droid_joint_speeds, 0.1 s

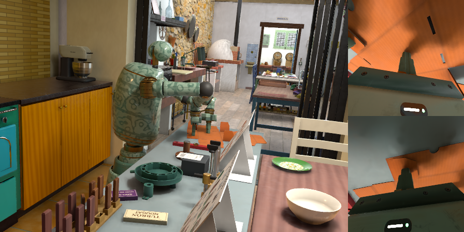R joints 108 9 -114 112 -116 79 -99, 382 -5 802, 1 -1 -100, 1 100 -1, 0. L joints 69 34 -67 104 103 -104 48, 488 102 796, 0 -24 -97, 74 66 -16, 0. Torso joints 231. Base. Camera 227 -2148 1372, 1 98 -21, 100 0 7

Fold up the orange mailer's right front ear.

[0.31, 0.08, 0.23, 0.19, 0.27, 0.20, -0.08, 1.00, 0.05, 0.01, 0.00, 0.02, 0.06, -0.03, 0.04, 1.00, 0.000, 0.000, 0.000, 0.00]
